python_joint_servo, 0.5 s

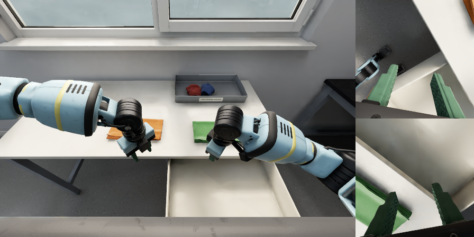R joints 72 34 -66 116 55 -105 19, 425 -148 886, 12 -6 -99, -77 62 -13, 50. L joints 117 31 -117 112 -92 67 -56, 417 134 893, -1 1 -100, 70 -71 -1, 49. Torso joints 463. Base. Head 0 48. Camera 156 0 1379, 67 0 -74, 0 -100 0
right.servo_j([1.256, 0.589, -1.154, 2.018, 0.959, -1.826, 0.328])
right.gripper.move(0.050)
left.servo_j([2.039, 0.548, -2.048, 1.961, -1.613, 1.161, -0.974])
left.gripper.move(0.049)
torso.move(0.463)
base.move(0.000, 0.000, 0.000)
head.move(0.001, 0.837)

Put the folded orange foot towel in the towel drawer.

right.servo_j([1.342, 0.570, -1.191, 1.951, 1.146, -1.774, 0.545])
left.servo_j([2.041, 0.538, -2.042, 1.940, -1.603, 1.164, -1.061])
head.move(0.000, 0.836)
